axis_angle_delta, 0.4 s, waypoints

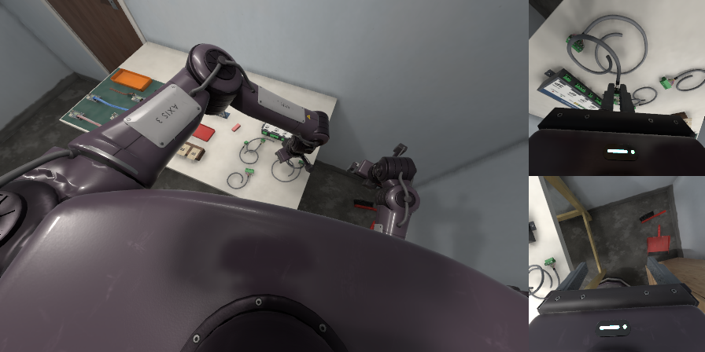R 440 -288 151, 32 -12 -94, -34 -94 0, 110. L 495 19 94, 24 26 -94, -70 71 2, 9. Camera 113 12 752, 38 9 -92, 23 -97 0

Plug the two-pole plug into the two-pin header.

right position: 0.0 0.0 0.0
left position: 4.1 1.8 -0.1; rotation: -0.02 0.00 -1.00 28.4; gripper: 0.0
